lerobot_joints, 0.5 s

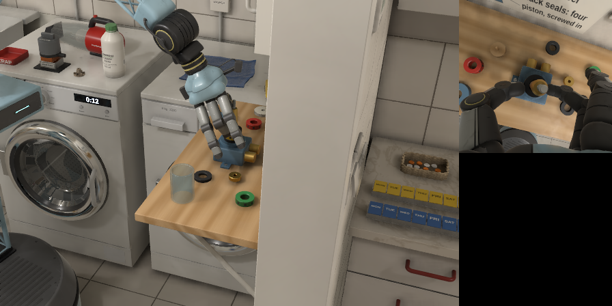R joints -38 30 -29 98 34 27 54, 833 229 1052, 48 15 -86, 42 -91 7, 35, tips 0 -31 158, 30 102 173, 0 28 160, -30 102 172. Torso joints 461. Base. Camera 1459 -909 1799, -41 74 -53, 87 50 2
{"j1.pos": -37.9, "j2.pos": 30.0, "j3.pos": -29.1, "j4.pos": 98.5, "j5.pos": 33.6, "j6.pos": 27.5, "j7.pos": 53.9, "grip.pos": 23, "thumb_x.pos": 0.0, "thumb_y.pos": -31.2, "thumb_z.pos": 158.1, "index_x.pos": 30.3, "index_y.pos": 101.9, "index_z.pos": 172.6, "middle_x.pos": 0.0, "middle_y.pos": 27.5, "middle_z.pos": 160.5, "ring_x.pos": -30.3, "ring_y.pos": 102.3, "ring_z.pos": 172.5, "t1.pos": 461.1, "forward.pos": 0.0, "left.pos": 0.0, "turn_left.pos": 0.0}

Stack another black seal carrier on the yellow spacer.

{"j1.pos": -38.0, "j2.pos": 30.1, "j3.pos": -29.1, "j4.pos": 98.4, "j5.pos": 33.5, "j6.pos": 27.5, "j7.pos": 53.9, "grip.pos": 27, "thumb_x.pos": 0.0, "thumb_y.pos": -34.6, "thumb_z.pos": 157.8, "index_x.pos": 30.3, "index_y.pos": 101.9, "index_z.pos": 173.0, "middle_x.pos": 0.0, "middle_y.pos": 31.2, "middle_z.pos": 160.3, "ring_x.pos": -30.3, "ring_y.pos": 102.8, "ring_z.pos": 173.0, "t1.pos": 461.1, "forward.pos": 0.0, "left.pos": 0.0, "turn_left.pos": 0.0}
